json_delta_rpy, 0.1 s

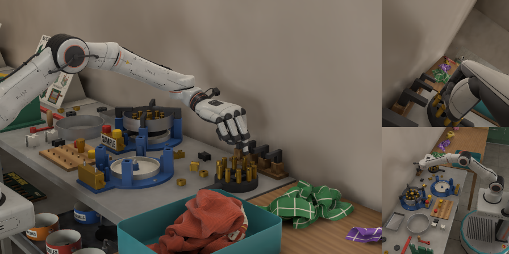R 776 -322 894, 8 -47 -88, -5 -88 47, 0, tips 30 62 114, 25 65 176, 9 62 105, -14 57 94, -32 55 85. Base. Camera -455 -1437 1513, 64 70 -31, 74 -68 -1

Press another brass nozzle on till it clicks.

{"arm": {"position": {"x": 0.2, "y": 1.6, "z": -4.6}, "index": {"index_x": -0.2, "index_y": 1.4, "index_z": 0.7}}}
